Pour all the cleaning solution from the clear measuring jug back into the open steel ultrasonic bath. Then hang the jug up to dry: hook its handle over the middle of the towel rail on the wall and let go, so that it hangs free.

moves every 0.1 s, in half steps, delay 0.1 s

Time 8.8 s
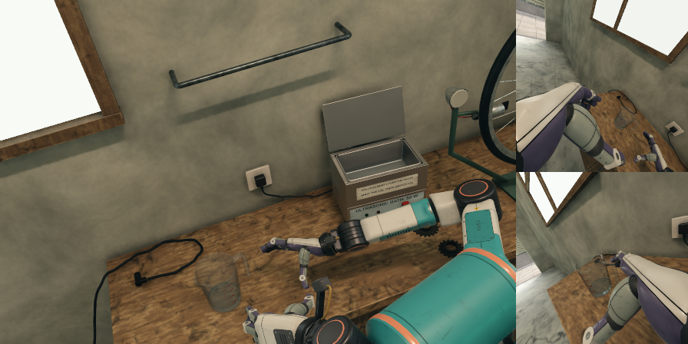C539 R471767470433550445433490573093t515463605i521630599m504632602r487632599l468624576e599727474 L477691388501556583599487508093t515510622i521397619m504395623r487394619l472399598e444696307

hold
hold
R500498500
hold
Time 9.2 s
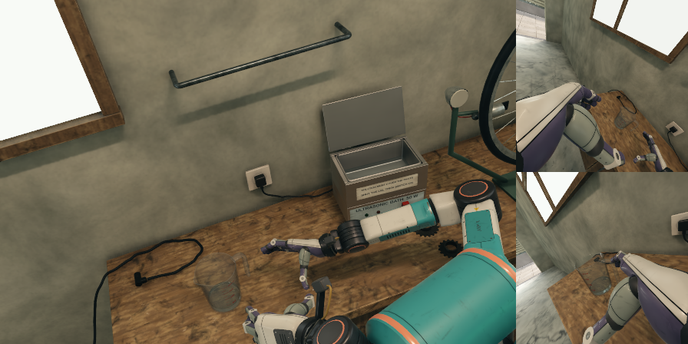C539 R471767470433550445433491573093t515463605i521630599m504632602r487632599l468624576e599727474 L477691388501556583599487508093t515510622i521397619m504395623r487394619l472399598e444696307

R497498498
R487498491500502500500
R470500483498504499500
R451504473497506498500
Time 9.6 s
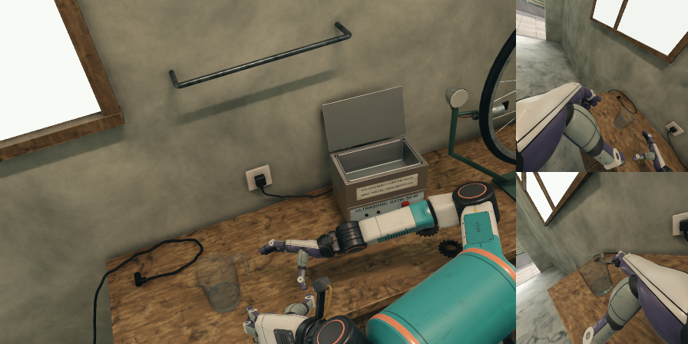C539 R470767469433550445433491574093t515463605i521630599m504632602r487632599l468624576e598729474 L477691388501556583599487508093t515510622i521397619m504395623r487394619l472399598e444696307

R439508469497506498500
R446518484
R462522504500502500500
R469514518500502500500
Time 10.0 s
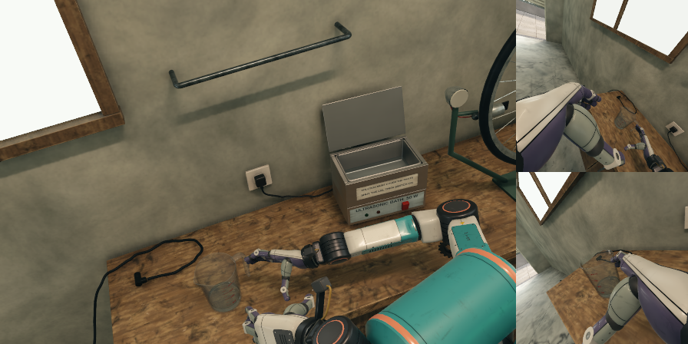C539 R458770464432550447435493576093t515463605i521630599m504632602r487632599l468624576e589741473 L477691388501556583599487508093t515510622i521397619m504395623r487394619l472399598e444696307

R468506527500506500500
R461498534500514500500
R456498538500520500500
R453500536500524500500
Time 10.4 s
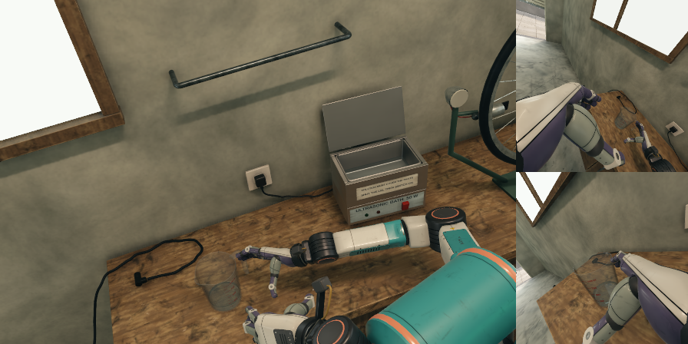C539 R450772471428550451441494580093t515463605i521630599m504632603r487632599l468624576e582746473 L477691388501556583599487508093t515510622i521397619m504395623r487394619l472399598e444696307

R449500534500524500500
R445498529502524501500e442540479
R442498522502522501500
R441498516500522500500
